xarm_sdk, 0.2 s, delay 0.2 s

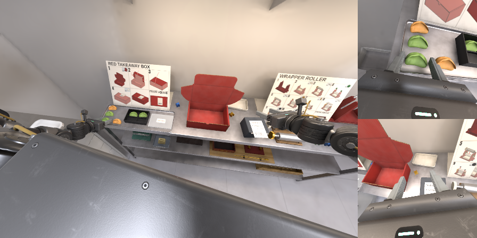R 593 -282 227, 71 40 -58, 49 -87 0, 63. L 401 627 21, 76 7 -64, 9 -100 1, 62. Base. Head 17 57. Camera 117 21 727, 52 16 -84, 30 -96 0
right.set_servo_cartesian([592.6, -281.9, 227.4, 179.8, -54.9, 29.3])
right.set_gripper_position(488)
left.set_servo_cartesian([401.2, 626.9, 20.7, 179.4, -49.9, 5.8])
left.set_gripper_position(481)
base.move(0.0, 0.0, 0.0)
head.move(17.2, 57.0)

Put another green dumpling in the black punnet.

right.set_servo_cartesian([592.5, -282.1, 227.1, 179.8, -54.9, 29.3])
left.set_servo_cartesian([400.7, 626.4, 19.8, 179.5, -49.8, 5.7])
left.set_gripper_position(450)
